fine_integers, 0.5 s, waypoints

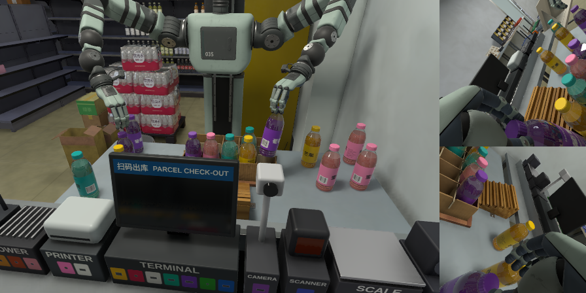R 510 -268 143, -1 1 -100, 64 77 0, 36, tips 13 15 105, 18 64 105, 3 64 106, -10 64 102. L 475 222 196, 22 -17 -96, -74 61 -27, 19, tips 12 -23 104, 17 -52 106, 4 -56 105, -10 -48 102. Base. Camera 1199 130 468, -86 -10 -49, -12 99 0
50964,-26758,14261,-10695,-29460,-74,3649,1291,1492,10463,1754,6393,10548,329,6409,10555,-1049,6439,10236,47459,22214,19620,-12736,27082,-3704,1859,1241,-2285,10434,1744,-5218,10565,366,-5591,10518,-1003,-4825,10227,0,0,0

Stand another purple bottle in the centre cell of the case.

50953,-26745,11359,-10711,-29509,100,2613,1293,2006,10463,1754,5793,10548,329,5810,10555,-1049,5926,10237,47382,21981,18677,-12725,27061,-3751,390,1477,-3973,9928,1682,-4032,10185,394,-5072,10306,-1006,-4883,10227,-4,5,0
